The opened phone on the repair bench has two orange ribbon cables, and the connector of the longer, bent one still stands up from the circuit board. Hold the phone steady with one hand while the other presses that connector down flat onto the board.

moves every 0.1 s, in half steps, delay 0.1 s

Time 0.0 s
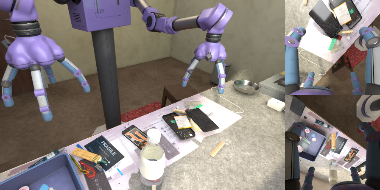C532 R428569360500600500593500537196t500390679i609500679m500609679r391500679 L574589426500600500407500463195t500610679i610500679m500390679r390500679

hold
Rt500509504i495500502m500495502r505500502
Rt500544512i477502509m500477509r523501509
Rt500583508i450504512m499450512r550502512
Rt500609487i439505510m499439510r561503510
Rt500593472i444503503m499443503r557503503
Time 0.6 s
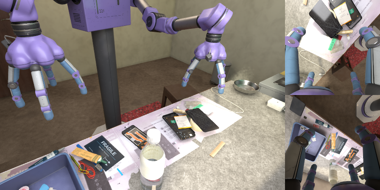C532 R428569360500600500593500537138t500433691i590502687m500590687r410501687 L574589426500600500407500463195t500610679i610500679m500390679r390500679

Rt500554474i466502499m500466499r534502499
Rt500520487i488501499m500489499r511501499
Rt500506495i497500499m500499499r502500499
Rt500495504i494498490m500492490r511499489
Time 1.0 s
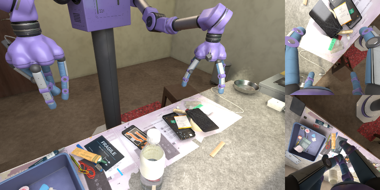C532 R428569360500600500593500537000t500523664i537505691m499537691r463504691 L574589426500600500407500463195t500610679i610500679m500390679r390500679

Rt500490507i490496469m501491468r509497468
Rt500484511i497495449m501494449r505497449
Rt500480512i505497456m501505453r491498454
Rt500476515i510498472m501498467r489499473
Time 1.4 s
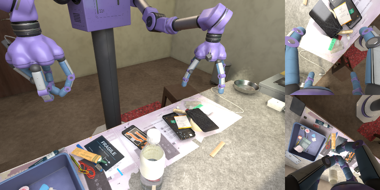C532 R428569360500600500593500537000t500524663i524502661m499536669r477501660 L574589426500600500407500463195t500610679i610500679m500390679r390500679

Ri507500493m500504487
Rt500497502i504500496m500503496r496500497
hold
R499504502501500498500i501500497m500501498r499500499 L491506496497500505500
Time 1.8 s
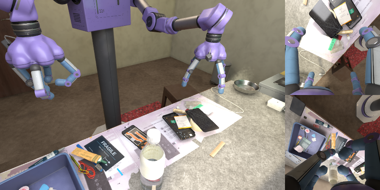C532 R428569360500600500593500537014t500500678i533500635m500533634r466500633 L574589426500600500407500463195t500610679i610500679m500390679r390500679

R497512505502500493500 L476518487493502514500
R501524510505500486500 L462526481489502523500
R506534515506500484500 L452528475487502528500
R519540520508500482500 L448524474484500533500
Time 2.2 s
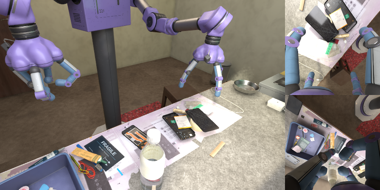C532 R428571361505600502593494537015t500500679i534500632m500534632r466500632 L569592424491599496407490464195t500610679i610500679m500390679r390500679

R535542526509500477500 L448518474482500534500
R550540533510500473500 L452512473482498534500
R561538536511500468500 L452508473482498534500
R565534537511500468500 L455504476484496533500
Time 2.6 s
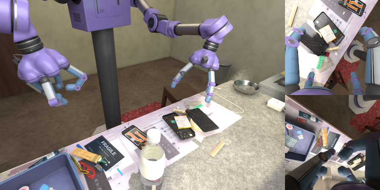C532 R435580367521597509590477536015t500500679i534500632m500534632r466500632 L557596418468593484413464466195t500610679i610500679m500390679r390500679

R563528536509500471500 L457498478484496533500
R555524531509500477500 L462496481485496531500
R548522525505500486500 L471494483487496528500
R543522522502502493500 L474496486488496526500
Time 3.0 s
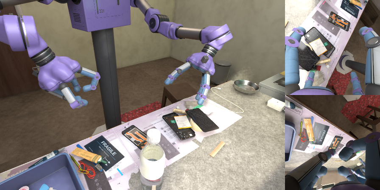C532 R449585374540590515584457534015t500500679i534500632m500534632r466500632 L547595412449581472424442470195t500610679i610500679m500390679r390500679

R545528522502502493500 L474492486488494526500
R549536523502502493500 L470492487487492530500
R551542522502500493500 L470492487488492534500
R553546522503500495500 L472494488488490534500
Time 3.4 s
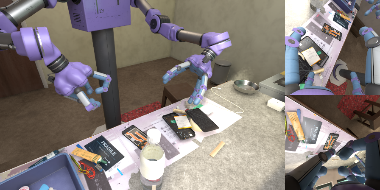C532 R460593380546587517581451532015t500500679i534500632m500534632r466500632 L540593408433564462441423473195t500610679i610500679m500390679r390500679

R551548520503502495500 L477492489488490534500
R548550519501502496500 L480496493488490534500
R545552515501500496500 L482496494490488534500
R547552515501500496500 L483500496490488534500
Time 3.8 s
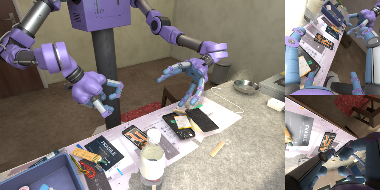C532 R471603384549585519579447531015t500500679i534500632m500534632r466500632 L535591406423543452464410477195t500610679i610500679m500390679r390500679

R545554515501502496500 L487502499492488535500
R545554515501502496500 L492504500492486535500
R543556514501502496500 L494508501494486533500
R543556514501500496500 L495510505494486533500
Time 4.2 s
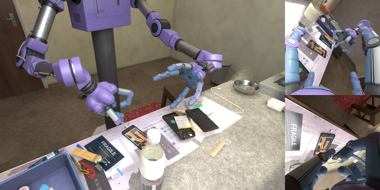C532 R479613387552583520578445530015t500500679i534500632m500534632r465500632 L532590405421523444487403480195t500610679i610500679m500390679r390500679

R540552512 L500510506496486532500
R538546511501502498500 L501512506497486530500
R532538511501502498500 L505510503498488523500
R521528509 L503510505498490517500
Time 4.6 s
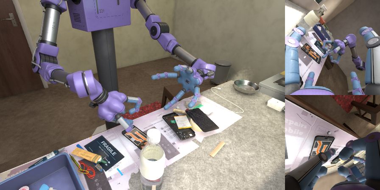C532 R488624390554582521576442529015t500500679i534500632m500534632r465500632 L532591406424503435511402483195t500610679i610500679m500390679r390500679

R512516505500500498500 L503504503498494509500
R504506501
hold
hold
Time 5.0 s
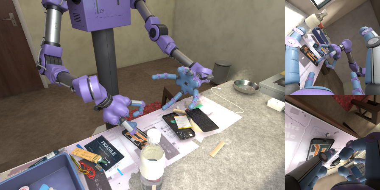C532 R491628391555581521576441528015t500500679i534500632m500534632r465500632 L533592406427496432519403485195t500610679i610500679m500390679r390500679

R499516496
R499532494
R499532496
R502520500
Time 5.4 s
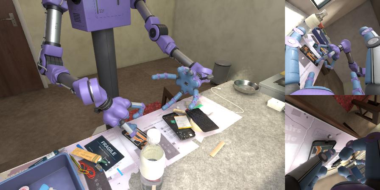C532 R491631391555581521576441528015t500500679i534500632m500534632r465500632 L533592406427496432519403485195t500610679i610500679m500390679r390500679

R508510506
R516504514
R529502524
R536502530t500497501 L498502499
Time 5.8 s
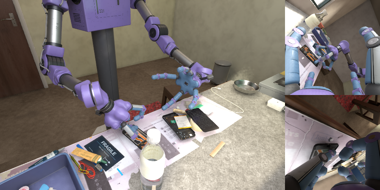C532 R493634392555581521576441529012t500503677i534500632m500534632r465500632 L533592406427496432519403485195t500610679i610500679m500390679r390500679

R534502527 L481512488
R526500520t500495502 L462522479500498500500
R514490513 L452524473
R506476500 L450520475500498500500
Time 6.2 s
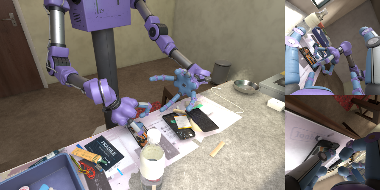C532 R499633397555581521576441528014t500501678i534500632m500534632r465500632 L527595403427496431519403485195t500610679i610500679m500390679r390500679

R503458470 L450516475
R503448439t500501500 L447520478
R506464424 L449520480
R507486422t500502499 L451522486
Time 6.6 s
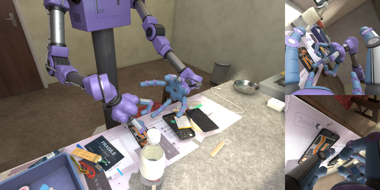C532 R500626391555581521576441528017t500498679i534500632m500534632r465500632 L518599399428496431519403485195t500610679i610500679m500390679r390500679

R505504437 L459522492
R503510456 L470522497
R501508479 L484512502
R500502492 L496504501
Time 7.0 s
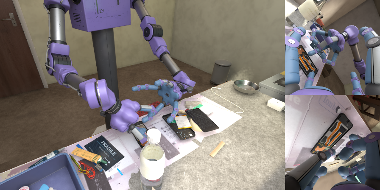C532 R501625378555581522576441528015t500500678i534500632m500534632r465500632 L509603397428496431519403485195t500610679i610500679m500390679r390500679

hold
hold
R498504500 L498504499
R498508499 L495508497500498500500
